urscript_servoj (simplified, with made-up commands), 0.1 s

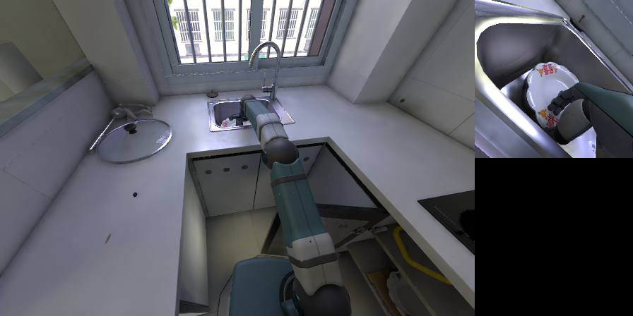R joints -17 58 41 53 0, 766 236 712, -14 -4 -99, 94 29 -15, 36, tips 15 21 125, 24 72 125, 6 73 125. Torso joints 319. Base. Head 6 46. Camera 20 181 1272, 69 7 -72, 10 -100 0
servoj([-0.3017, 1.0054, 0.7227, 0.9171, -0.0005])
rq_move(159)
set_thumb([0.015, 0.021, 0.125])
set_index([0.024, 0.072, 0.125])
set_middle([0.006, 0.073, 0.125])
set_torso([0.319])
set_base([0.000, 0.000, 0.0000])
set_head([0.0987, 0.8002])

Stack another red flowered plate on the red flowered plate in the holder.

servoj([-0.3013, 1.0091, 0.7132, 0.9236, -0.0008])
rq_move(201)
set_thumb([0.015, 0.028, 0.123])
set_index([0.023, 0.070, 0.124])
set_middle([0.006, 0.070, 0.124])
set_base([0.000, 0.000, 0.0002])
set_head([0.0967, 0.8003])
